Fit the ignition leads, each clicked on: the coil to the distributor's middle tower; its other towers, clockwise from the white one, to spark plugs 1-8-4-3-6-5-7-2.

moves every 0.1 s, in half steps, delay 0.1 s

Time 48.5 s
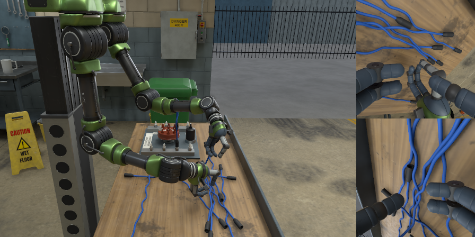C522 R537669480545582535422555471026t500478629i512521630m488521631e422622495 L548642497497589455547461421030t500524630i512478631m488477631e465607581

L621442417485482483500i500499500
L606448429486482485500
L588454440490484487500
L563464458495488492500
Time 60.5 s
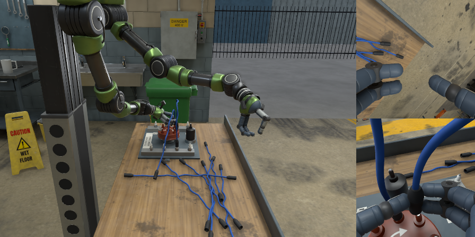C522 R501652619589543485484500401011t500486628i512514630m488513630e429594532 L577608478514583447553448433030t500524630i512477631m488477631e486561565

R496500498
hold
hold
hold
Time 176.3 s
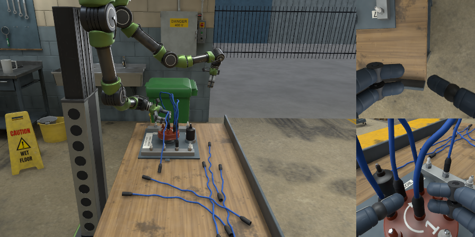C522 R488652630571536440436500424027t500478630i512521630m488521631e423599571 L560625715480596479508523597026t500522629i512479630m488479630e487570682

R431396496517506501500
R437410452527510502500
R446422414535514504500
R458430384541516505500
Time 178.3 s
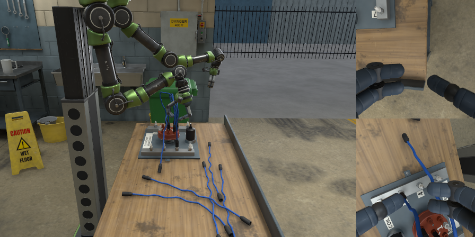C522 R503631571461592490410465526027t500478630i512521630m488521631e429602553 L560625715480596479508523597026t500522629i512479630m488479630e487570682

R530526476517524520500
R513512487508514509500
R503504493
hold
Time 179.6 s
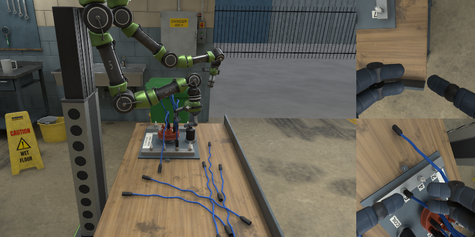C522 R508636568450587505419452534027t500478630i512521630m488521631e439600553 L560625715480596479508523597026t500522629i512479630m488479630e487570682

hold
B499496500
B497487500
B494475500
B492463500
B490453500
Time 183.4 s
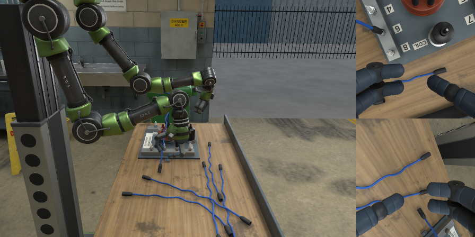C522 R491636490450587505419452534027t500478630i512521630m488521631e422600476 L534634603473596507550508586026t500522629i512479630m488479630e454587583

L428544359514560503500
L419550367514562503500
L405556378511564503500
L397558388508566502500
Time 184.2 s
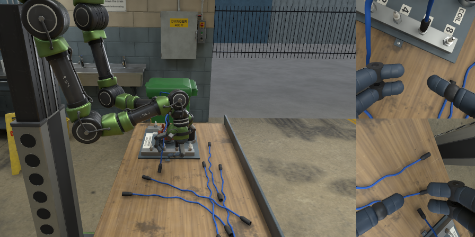C522 R491636490450587505419452534027t500478630i512521630m488521631e422600476 L506651559489592538596499528026t500522629i512479630m488479630e418600573

L379544401504572502500
L383554415506568501500
L416574444503548501500
L455588476500526500500
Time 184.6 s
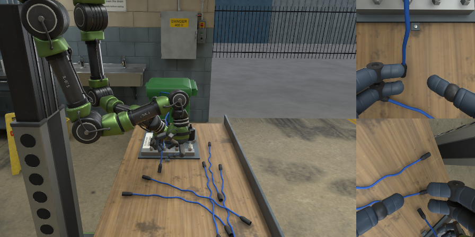C522 R491636490450587505419452534027t500478630i512521630m488521631e423600476 L486659542507590543599500485026t500522629i512479630m488479630e403602581

L485586498
L497570507
L499540506498500501500
hold
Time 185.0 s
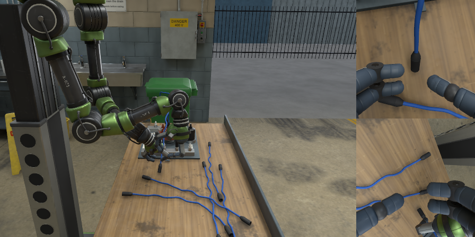C522 R491636490450587505419452534027t500478630i512521630m488521631e423600476 L481673539512590543597500474026t500522629i512479630m488479630e401602583

hold
hold
L498500501
L500502500t500502500i500498500m500498500
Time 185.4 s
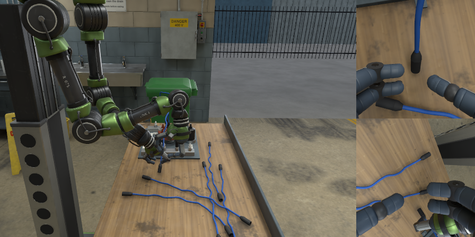C522 R491636490450587505419452534027t500478630i512521630m488521631e422600476 L481675540511590542597500474026t500522629i512479630m488479630e401602583

L503514508500496500500
L506524513500494500500
L507534519502490499500
L508536521502492499500
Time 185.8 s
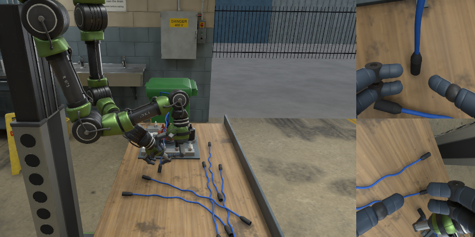C522 R491636490450587505419452534027t500478630i512521630m488521631e423600476 L481677541511590542597500476030t500524629i512477630m488478630e402602582

L507534519502494499500
L504532518500496500500
L502528515
L501524513
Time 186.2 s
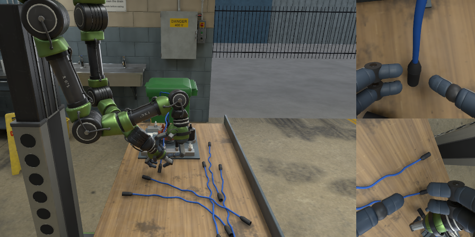C522 R491636490450587505419452534027t500478630i512521630m488521631e423600476 L483683544509590544598500480030t500524629i512477630m488477630e404602580

L500516507
hold
hold
L498498501
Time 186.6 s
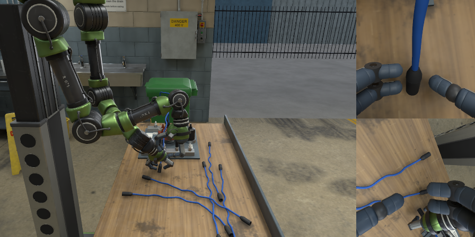C522 R491636490450587505419452534027t500478630i512521630m488521631e422600476 L483687545509590543598500480030t500524629i512477630m488477630e404602580

hold
Lt500496500i500504500m500504500
Lt500495500i500505500m500505500
hold
Lt500495500i500505500m500505500
Lt500495500i500505500m500505500
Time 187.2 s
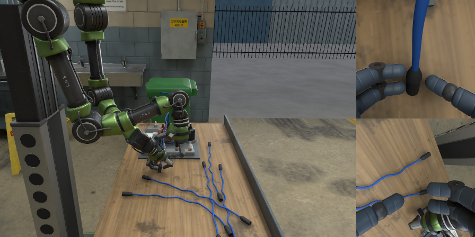C522 R491636490450587505419452534027t500478630i512521630m488521631e423600476 L483687546509590543598500480021t500520629i512481630m488482630e404602580

Lt500495500i500505500
Lt500495500i500505500m500505500
Lt500499500i500501500m500501500
Lt500491494i500506496m500506496
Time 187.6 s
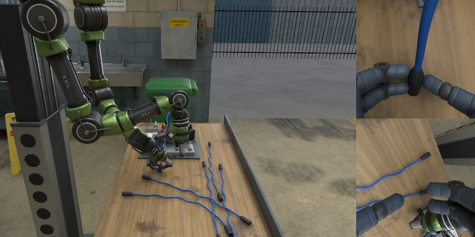C522 R491636490450587505419452534027t500478630i512521630m488521631e423600476 L483686546509590543598500480013t500515630i512485631m488485631e404602580

Lt500483487i500513492m500513492
Lt500478481i500517489m500518489
Lt500480484
Lt500482487i500518489
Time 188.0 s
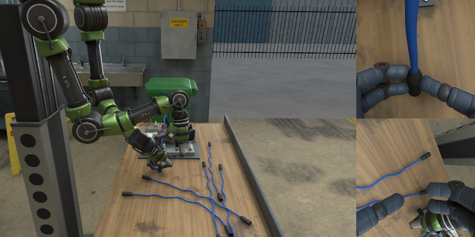C522 R491636490450587505419452534027t500478630i512521630m488521631e423600476 L483687546509590543598500480009t500512625i512485630m488486630e404602580

Lt500484490i500519488m500519488
L497496499t500484491i500520488
L498480501
L501458502502500499500
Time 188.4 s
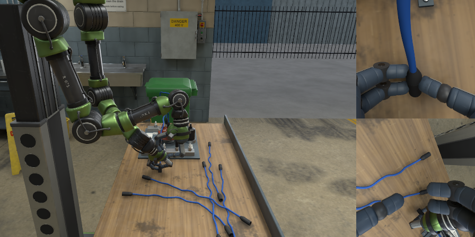C522 R491636490450587505419452534027t500478630i512521630m488521631e423600476 L483686545509590543598500480009t500511625i512485630m488486631e404602580

L507426507503498498500
L518404517508492495500
L548400546521482489500
L579410573534472483500
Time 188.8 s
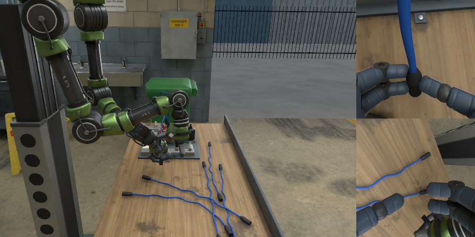C522 R491636490450587505419452534027t500478630i512521630m488521631e423600476 L485674547509588546598499482009t500511625i512485631m488486631e402602582

L604416591540468485500
L613418594543468490500t500484492i500520487m500519487
L619414588545468496500
L623416583545466500500
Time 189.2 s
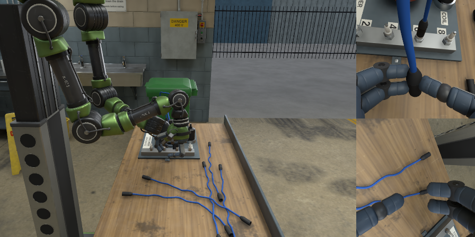C522 R491636490450587505419452534027t500478630i512521630m488521631e423600476 L502659563505575566600493500009t500512626i512485631m488486631e410602576

L627422583544466506500
L623432588538468512500
L602438611532474513500
L572442634525480513500t500483490m500520486
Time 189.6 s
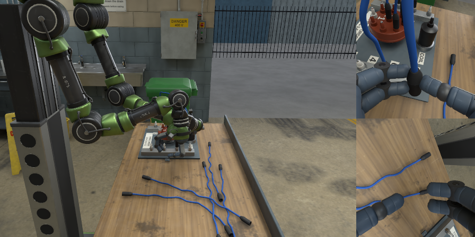C522 R491636490450587505419452534027t500478630i512521630m488521631e422600476 L523646578487557582598496518010t500512627i512485630m488486631e434595566

L534448656518488510500
L504452665514494508500
L479464666513496506500
L466478660512498504500
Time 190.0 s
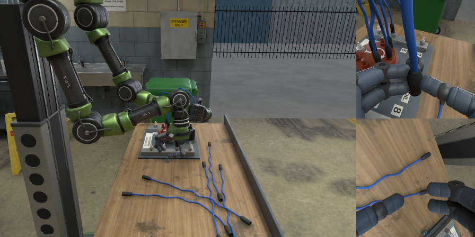C522 R491636490450587505419452534027t500478630i512521630m488521631e422600476 L529637604477546586597500526010t500512627i512486630m488486631e443592570

L464518635
L472554602506500501500
L481570564
L487564536
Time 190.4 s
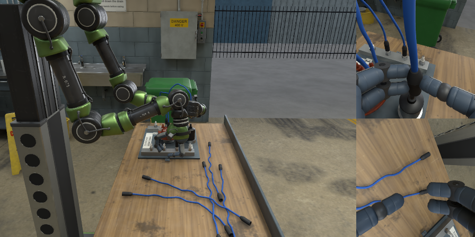C522 R491636490450587505419452534027t500478630i512521630m488521631e422600476 L524641627476542587596500527010t500512627i512486630m488486631e437595579

L492538517t500484491i500519486m500520485
L494518506
hold
hold
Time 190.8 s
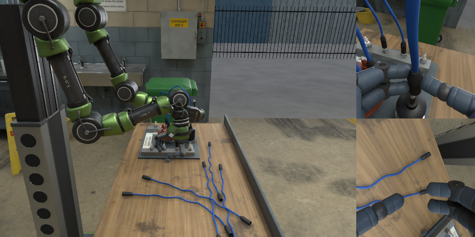C522 R491636490450587505419452534027t500478630i512521630m488521631e422600476 L523648630476542588596500527010t500513628i512486630m488486631e438595580

hold
L497502499497500502500
L500508500494500506500
L500512500493500507500
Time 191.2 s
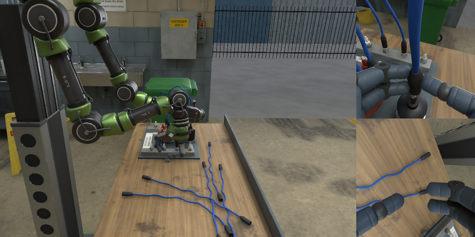C522 R491636490450587505419452534027t500478630i512521630m488521631e422600476 L523648630476542587596501527010t500513628i512486629m488486630e438595580

L500514500493500507500
L497514499493500504500
L497516499495500503500i500518488m500520484
L497518499
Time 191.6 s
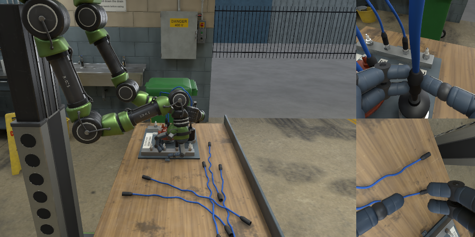C522 R491636490450587505419452534027t500478630i512521630m488521631e422600476 L523651630474545586596506527010t500513628i512486629m488486630e439595580

L497518499
L497520499
L497522499
L498526501
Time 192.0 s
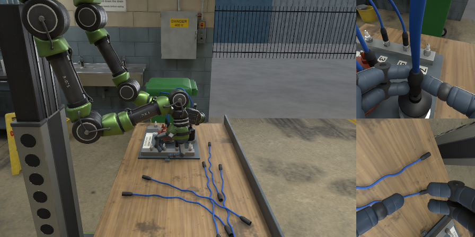C522 R491636490450587505419452534027t500478630i512521630m488521631e422600476 L523654630474545585596506527010t500513628i512486629m488486630e441594580

L497532502
L497540502
L497540502
L495538503t500480484i500517491m500518490
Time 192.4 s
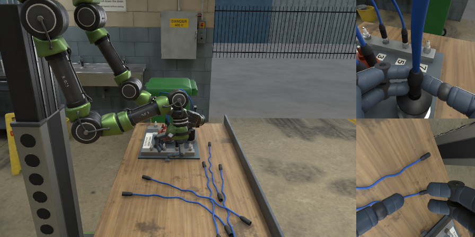C522 R491636490451587505419452534027t500478630i512521630m488521631e422600476 L523658630474545585596506527010t500513628i512486629m488486630e444592580

hold
L495526503
L494520501
L496512500
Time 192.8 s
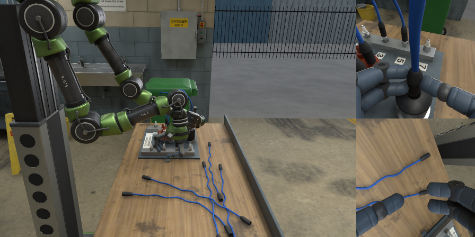C522 R490636490451587505419452534027t500478630i512521630m488521631e423600476 L523658630474545585596506527010t500512626i512485629m488485630e446591580

L494506499
L494504499
hold
hold
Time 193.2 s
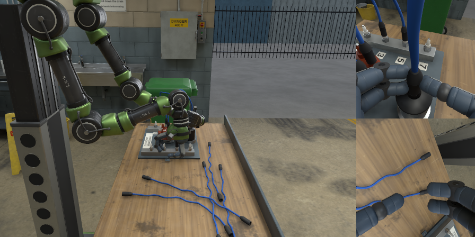C522 R491636490450587505419452534027t500478630i512521630m488521631e423600476 L523658630473546585596506527010t500512627i512485629m488485630e445592580

hold
Lt500485490i500514494m500514492
Lt500495497i500505498m500505498
Lt500501500i500500501m500499500
Lt500502500i500499500m500498500
Lt500503500i500497500m500496500
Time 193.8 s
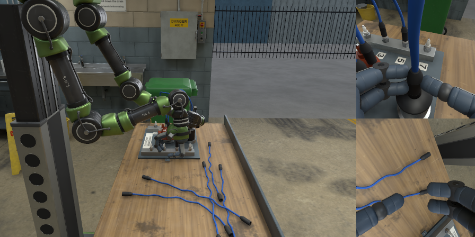C522 R491636490450587505419452534027t500478630i512521630m488521631e422600476 L523658630473545585596506527012t500514627i512484630m488485630e444592580

Lt500503499i500497499m500495500
Lt500506501i500495500m500495500
Lt500506502i500497501
L497494499
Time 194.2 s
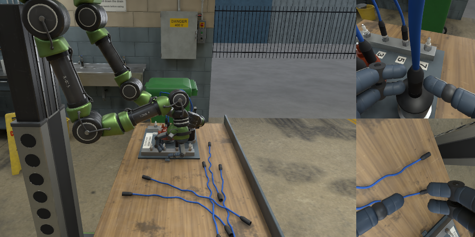C522 R491636490450587505419452534027t500478630i512521630m488521631e422600476 L523659630473545585596507527021t500519627i512480630m488480631e444592580

L500484496
L502468492t500501501
L509444473
L514422451502502499500
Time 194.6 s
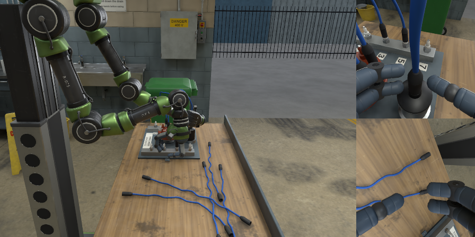C522 R491636490450587505419452534027t500478630i512521630m488521631e422600476 L524656629474545585596506526026t500522629i512479631m488479631e443593580

L526416420500510493500
L532426397499522487500
L537472378495544477500
L536518369490564469500
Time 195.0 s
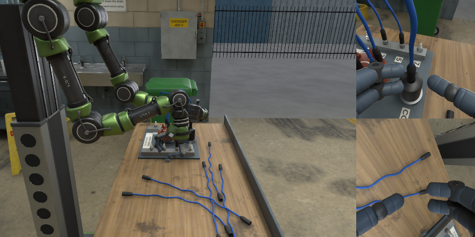C522 R491636490450587505419452534027t500478630i512521630m488521631e422600476 L529643615483547587598502519026t500522629i512479631m488479631e439595577

L525556362486578466500
L515568361480584468500
L503566361476586473500
L497558370473586476500
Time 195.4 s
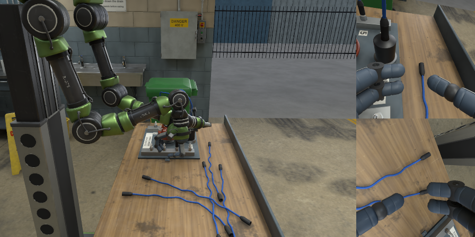C522 R491636490450587505419452534027t500478630i512521630m488521631e422600476 L535651592530553579595482475026t500522629i512479631m488479631e424599575

L489546391476578484500
L484536414479570492500
L482526429481562496500
L468530437481564507500
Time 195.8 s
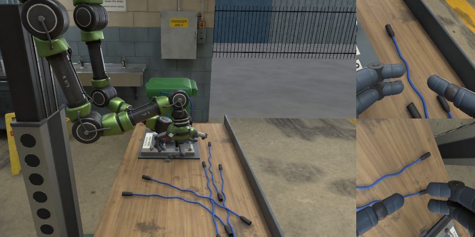C522 R491636490450587505419452534027t500478630i512521630m488521631e422600476 L534659572565557550574469440026t500522629i512479631m488479631e409602579

L451536441482570516500
L430536445486570527500
L418532448492564533500
L405528451498558542500
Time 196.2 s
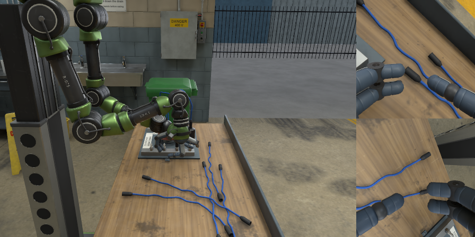C522 R491636490450587505419452534027t500478630i512521630m488521631e423600476 L527664561572567516548467419026t500522629i512479631m488479631e400602582

L386518453505558553500
L370510451513558563500
L367508449518556571500
L377510443522554573500
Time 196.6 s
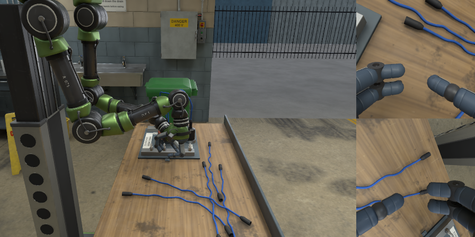C522 R491636490450587505419452534027t500478630i512521630m488521631e423600476 L507668552550586497525482405026t500522629i512479631m488479631e392602583

L392508433522552576500
L406504422523554575500
L416492411522556573500
L423480407524558572500
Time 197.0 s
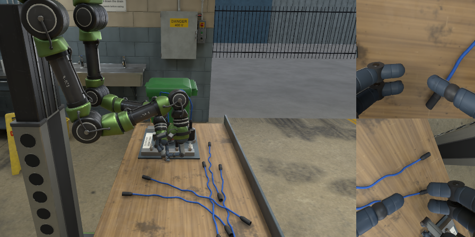C522 R491636490450587505419452534027t500478630i512521630m488521631e423600476 L487670540508600500497500400026t500522629i512479631m488479631e399602583

L425468410526558568500
L433474424527552561500
L449512449520538544500
L468550475511522526500
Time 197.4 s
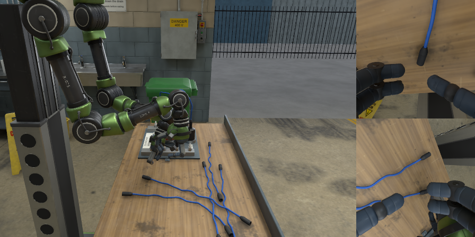C522 R491636490450587505419452534027t500478630i512521630m488521631e422600476 L474666526473595519464508407026t500522629i512479631m488479631e418601574

L480568494505510511500
L488560503
L493536504
hold
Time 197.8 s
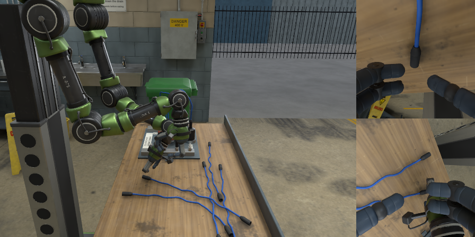C522 R491636490450587505419452534027t500478630i512521630m488521631e422600476 L471676525467591525457509410026t500522629i512479631m488479631e425598568

hold
hold
L494516501t500502500i500498500m500498500
L492532505
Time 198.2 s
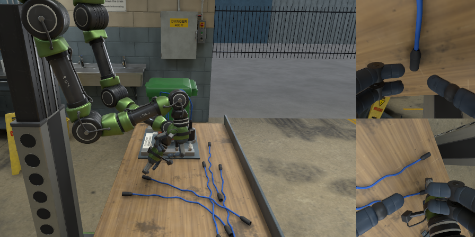C522 R491636490450587505419452534027t500478630i512521630m488521631e422600476 L471678525468591524457508410026t500522629i512479631m488479631e425598568

L488544507
L487546510499500498500
L487542510
L486538508
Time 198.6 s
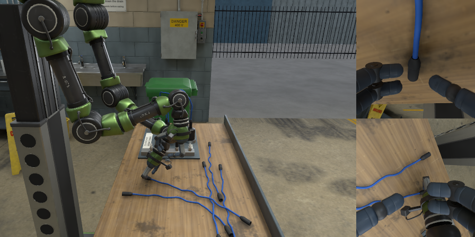C522 R491636490450587505419452534027t500478630i512521630m488521631e422600476 L469685526468592524457508410030t500524629i512477631m488477631e426598568

L488532507
L490528506
L493518504
L497508502
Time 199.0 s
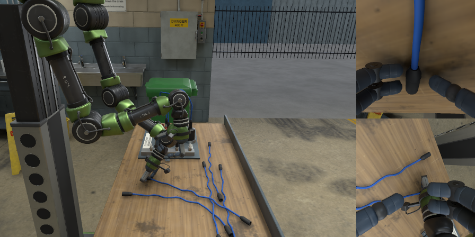C522 R491636490450587505419452534027t500478630i512521630m488521631e422600476 L468691527468592524457508410030t500524629i512477631m488477631e426598568

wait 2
Lt500501501
Lt500497501i500504500m500504500
Lt500496501i500505500m500505500
Lm500505500
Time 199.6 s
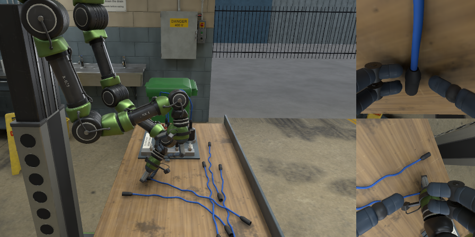C522 R491636490450587505419452534027t500478630i512521630m488521631e423600476 L467691527468592523457508410029t500524629i512477630m488478631e426598568

Lt500496501i500504501m500505500
Lt500496501i500504501m500505500
Lt500496501i500504501m500505500
Lt500496501i500504501m500505500
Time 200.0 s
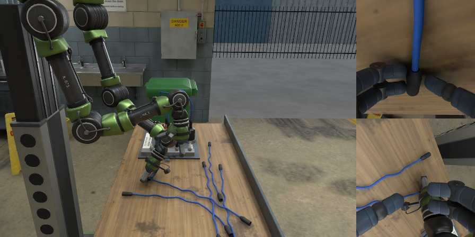C522 R491636490450587505419452534027t500478630i512521630m488521631e423600476 L468691527468592523457508410018t500518629i512482630m488484631e426598568

Lt500496501i500504501m500505500
Lt500501500i500504501m500500499
Lt500496498i500502499m500504498
Lt500487491i500509495m500511493
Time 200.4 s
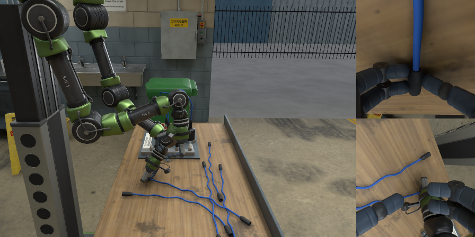C522 R491636490450587505419452534027t500478630i512521630m488521631e422600476 L468691527468592524457508410013t500515630i512485630m488486632e426598568

Lt500479485i500515492m500517490
Lt500479483i500517491m500519488
Lt500481486
Lt500482488m500520488
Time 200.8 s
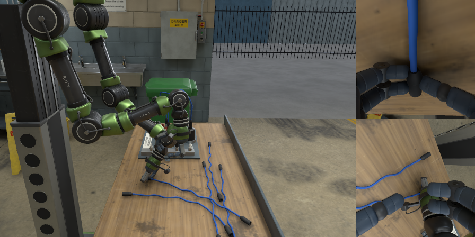C522 R491636490450587505419452534027t500478630i512521630m488521631e422600476 L468691527468592524457508410009t500512626i512485629m488486631e426598568

Lt500483490
L497500502i500518490m500520487
L497488502
L497472502
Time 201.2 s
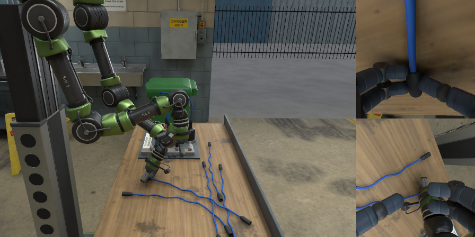C522 R491636490450587505419452534027t500478630i512521630m488521631e422600476 L468691527468592524457509410009t500512626i512485629m488487631e426598568

L497446502500500500500t500484490i500517490m500519487
L496428512500502496500t500488494i500514492m500516489
L489436554502510485500t500489495i500513493m500515490
L479458603506520472500t500487494i500515492m500517489
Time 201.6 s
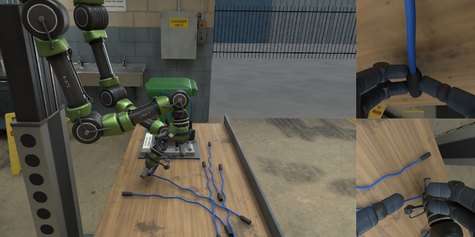C522 R491636490450587505419452534027t500478630i512521630m488521631e422600476 L468684528469592524457509410009t500512626i512485630m488487631e422599570

L469474640510528463500t500485490i500517490m500519487
L463474655513532461500t500482488i500518489m500520486
L459462658516534462500
L462450654520534464500t500483489
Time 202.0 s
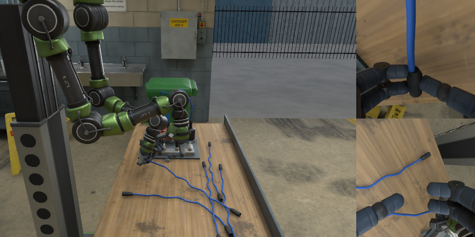C522 R491636490450587505419452534027t500478630i512521630m488521631e422600476 L464677548490595530448521417009t500512626i512485630m488487631e402602582

L473438649522532467500
L488432647524530471500
L507430647527526476500
L520434648528522480500
